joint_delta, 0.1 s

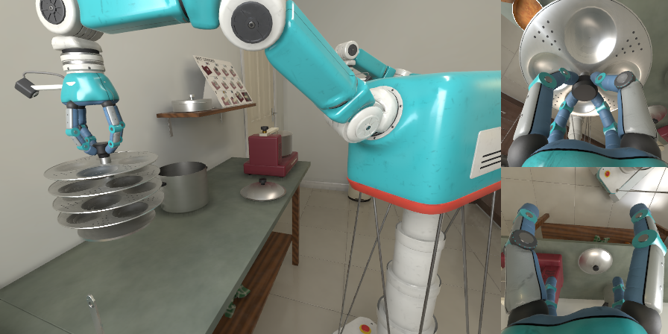R joints 92 36 -48 96 100 -115 -8, 409 -89 384, 0 0 -100, 0 100 0, 126, tips 0 -73 123, 72 0 123, 0 72 123, -72 0 123. L joints 26 131 -61 61 -44 88 -13, 160 779 383, -1 0 -100, 77 64 0, 24, tips 0 19 122, 19 0 122, 0 -18 122, -19 0 122. Torso joints 486. Base. Camera -364 736 467, 86 -42 -29, -45 -89 -5

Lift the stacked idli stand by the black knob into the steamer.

R499501500500499500498500 L499502504500499503502485t499471480i466500476m496538470r540500466 B501500500
